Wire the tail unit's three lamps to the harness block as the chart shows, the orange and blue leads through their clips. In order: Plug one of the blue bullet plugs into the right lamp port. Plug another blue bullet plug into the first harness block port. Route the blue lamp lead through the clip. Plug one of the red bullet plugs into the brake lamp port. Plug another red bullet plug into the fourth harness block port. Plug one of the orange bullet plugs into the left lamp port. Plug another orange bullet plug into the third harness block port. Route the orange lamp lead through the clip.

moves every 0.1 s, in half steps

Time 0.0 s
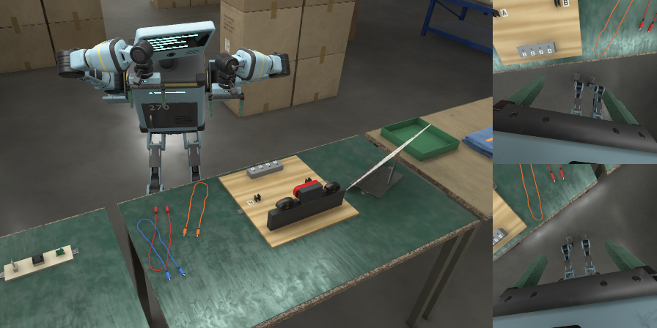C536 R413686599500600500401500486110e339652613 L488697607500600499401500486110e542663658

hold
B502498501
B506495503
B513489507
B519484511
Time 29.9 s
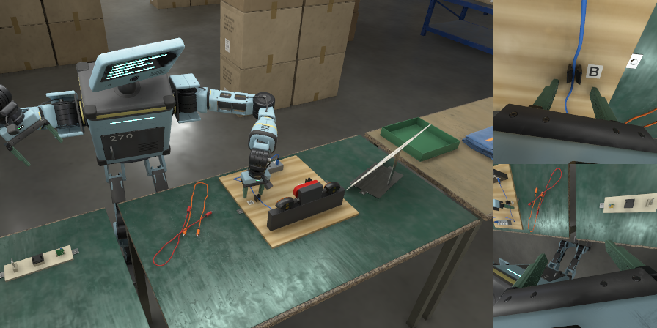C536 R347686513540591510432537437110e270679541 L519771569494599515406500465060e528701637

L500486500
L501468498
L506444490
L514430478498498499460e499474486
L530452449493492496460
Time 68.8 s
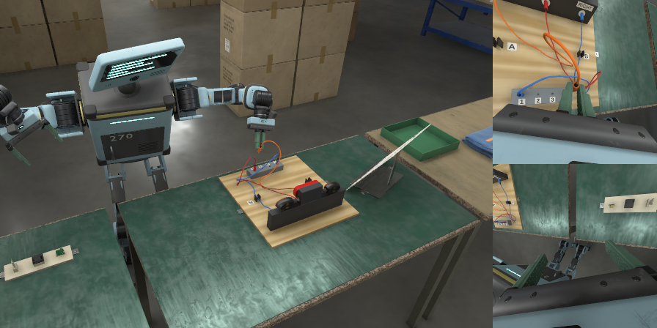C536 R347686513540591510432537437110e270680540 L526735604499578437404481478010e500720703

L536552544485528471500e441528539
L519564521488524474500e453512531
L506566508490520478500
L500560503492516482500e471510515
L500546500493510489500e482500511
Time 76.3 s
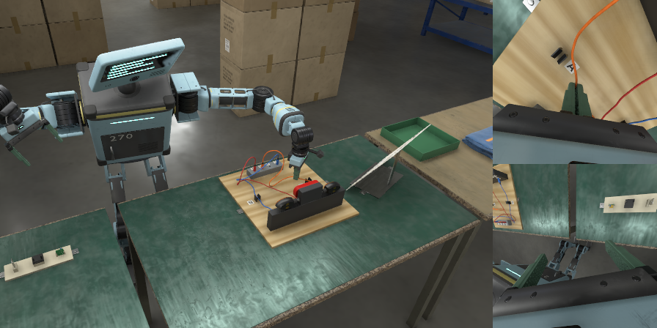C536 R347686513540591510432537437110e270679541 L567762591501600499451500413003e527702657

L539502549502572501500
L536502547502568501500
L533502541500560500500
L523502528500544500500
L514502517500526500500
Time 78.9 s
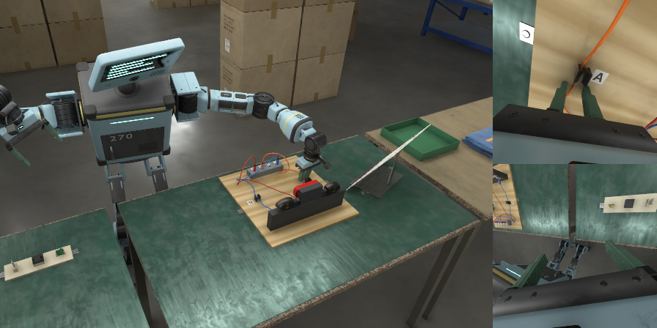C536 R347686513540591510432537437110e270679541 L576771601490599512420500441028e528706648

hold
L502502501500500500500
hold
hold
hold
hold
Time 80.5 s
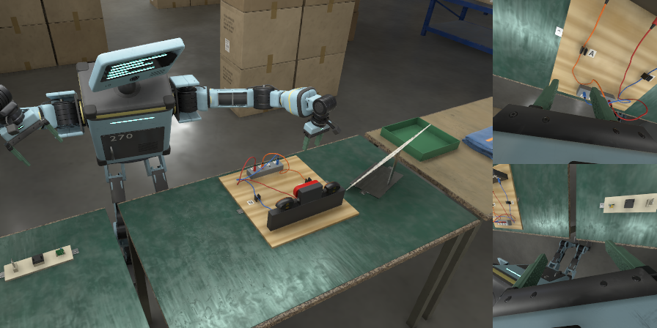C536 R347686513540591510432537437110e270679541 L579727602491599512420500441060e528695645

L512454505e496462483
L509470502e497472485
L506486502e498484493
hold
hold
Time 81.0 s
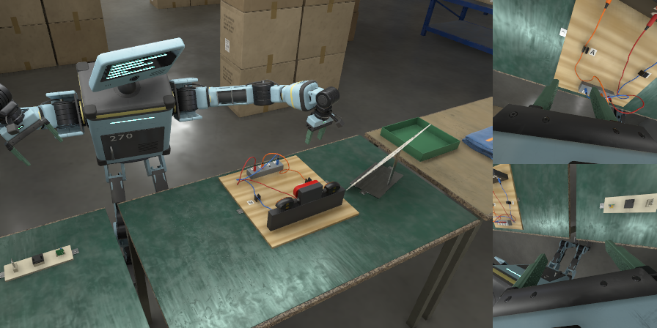C536 R347686513540591510432537437110e270679541 L581722603491599513420500441060e527688642

hold
hold
hold
hold
hold
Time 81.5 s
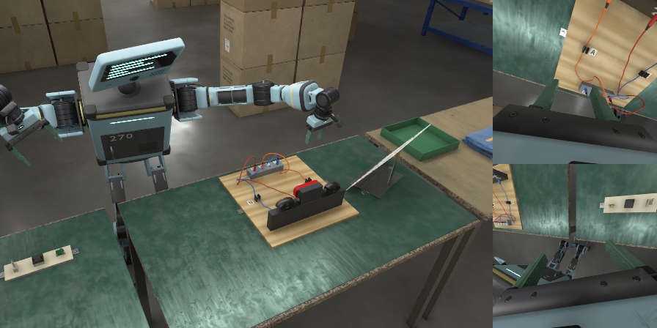C536 R347686513540591510432537437110e270679541 L581722603491599513420500441060e527688642

hold
hold
hold
hold
hold
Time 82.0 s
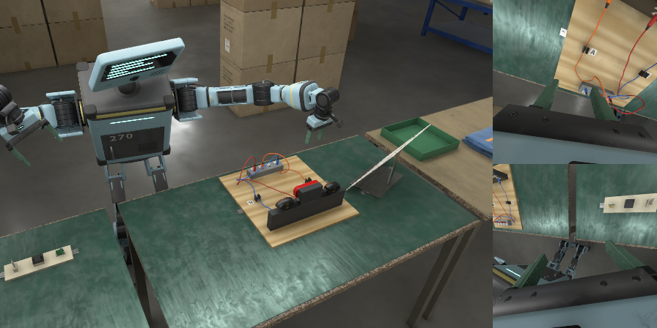C536 R347686513540591510432537437110e270679541 L581722603491599513420500441060e527688642

done
